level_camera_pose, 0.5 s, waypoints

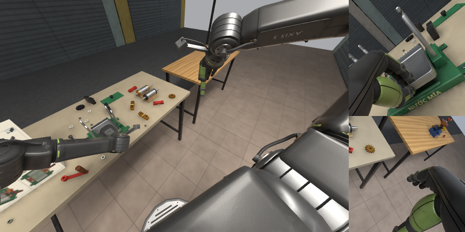R 113 266 422, 0 100 0, 12 0 99, 96, tips 15 -12 123, 21 106 124, 4 106 125, -13 107 122, -28 104 102. L -354 561 371, -35 90 26, 70 44 -57, 0, tips 16 -41 123, 25 -53 125, 6 -52 125, -10 -43 56, -22 -42 51. Base. Head -28 47. Camera 1417, 0 73 68, 100 0 0
R528566355500600500512500599096t500500500i500500500m500500500r500500500l500500500 L412640343465590526570544443000t500500500i500500500m500500500r500500500l500500500 B500500500 E500500

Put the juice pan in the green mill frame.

L410644344478596517575528440000t504469484i494520490m497523484 E499500
